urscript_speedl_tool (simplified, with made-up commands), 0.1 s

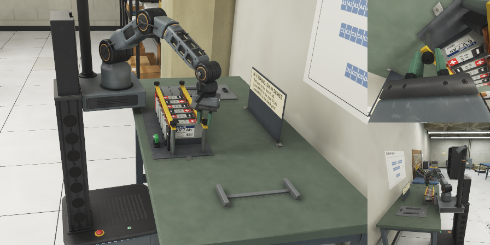R 102 596 1301, 0 100 0, -96 0 28, 28. Base. Camera 739, 2 42 91, 100 -4 0

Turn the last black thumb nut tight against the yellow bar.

speedl(in_tool([0.002, -0.003, -0.002, 0.00, 0.00, 0.00]), a=5)
rq_move(253)
set_base([0.000, 0.000, 0.00])
